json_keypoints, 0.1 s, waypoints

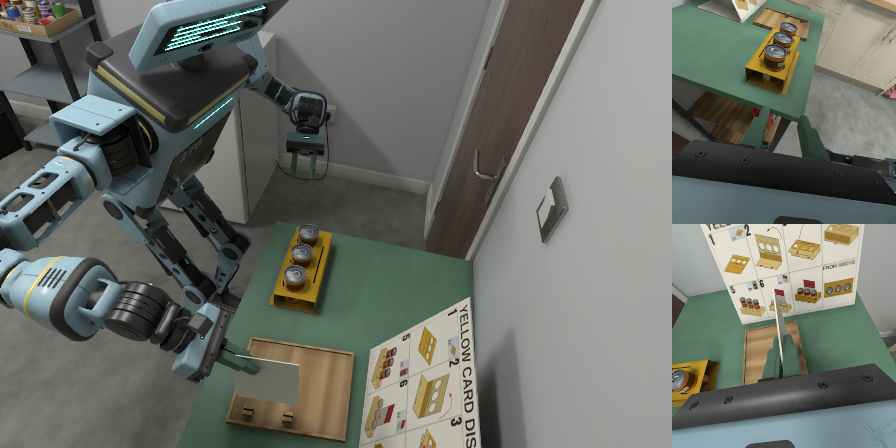R 579 -519 1026, 80 21 -56, 27 -96 2, 1. L 385 80 937, 28 -80 -53, -94 -34 1, 40. Base. Camera 789 -795 1723, -22 67 -71, 92 39 8
{"right": {"points": [483.8, -544.5, 1094.0, 576.6, -508.4, 1026.1, 582.4, -529.1, 1026.4]}, "left": {"points": [350.9, 175.8, 1001.1, 356.4, 70.0, 937.3, 413.0, 90.3, 936.9]}, "base": [0.0, 0.0, 0.000]}

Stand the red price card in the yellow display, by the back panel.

{"right": {"points": [483.1, -531.7, 1114.9, 576.1, -496.7, 1046.6, 582.3, -519.0, 1047.6]}, "left": {"points": [351.5, 176.1, 1000.2, 356.6, 69.7, 937.4, 413.2, 89.8, 936.6]}, "base": [0.3, 0.0, 0.000]}
